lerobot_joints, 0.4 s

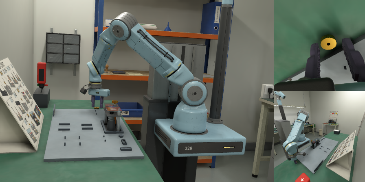R joints 104 47 -39 103 27 52 32, -270 -395 26, 0 0 -100, 49 87 0, 34. Torso joints 498. Base. Camera 1244 -527 383, -96 23 -18, 22 97 6
{"j1.pos": 103.5, "j2.pos": 46.6, "j3.pos": -39.1, "j4.pos": 103.5, "j5.pos": 26.8, "j6.pos": 52.3, "j7.pos": 31.9, "grip.pos": 48, "t1.pos": 497.7, "forward.pos": 0.0, "left.pos": 0.0, "turn_left.pos": 0.0}

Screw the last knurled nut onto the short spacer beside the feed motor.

{"j1.pos": 104.0, "j2.pos": 47.4, "j3.pos": -38.4, "j4.pos": 103.9, "j5.pos": 28.1, "j6.pos": 50.9, "j7.pos": 31.5, "grip.pos": 48, "t1.pos": 497.7, "forward.pos": -0.2, "left.pos": -0.1, "turn_left.pos": 0.0}
